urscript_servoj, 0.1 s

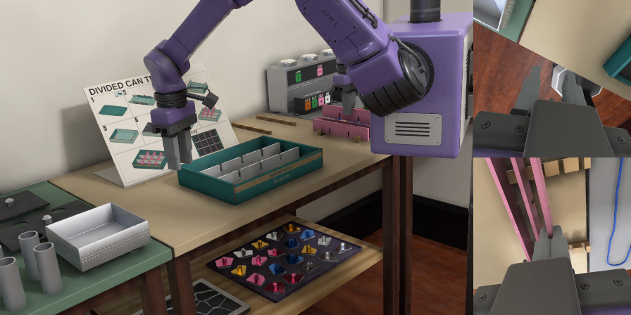R joints 133 112 49 126 -61 -122 82, 343 -449 879, 0 -1 -100, -38 -93 1, 4. L joints 153 20 4 103 -8 -62 23, 499 304 963, 0 0 -100, -7 -100 0, 32. Torso joints 705. Base. Camera -130 1225 1335, 45 -84 -32, -89 -44 -9
servoj([2.3157, 1.9549, 0.8548, 2.1917, -1.0620, -2.1235, 1.4354]) # right
rq_move(243) # right
servoj([2.6791, 0.3499, 0.0742, 1.7978, -0.1426, -1.0843, 0.4045]) # left
rq_move(169) # left
set_torso([0.705])
set_base([0.000, 0.000, 0.0000])

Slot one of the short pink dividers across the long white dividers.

servoj([2.3030, 1.8119, 0.9156, 2.2236, -0.9262, -2.1384, 1.5869]) # right
rq_move(239) # right
servoj([2.6758, 0.3506, 0.0745, 1.7943, -0.1422, -1.0852, 0.4035]) # left
set_base([0.000, 0.000, 0.0004])
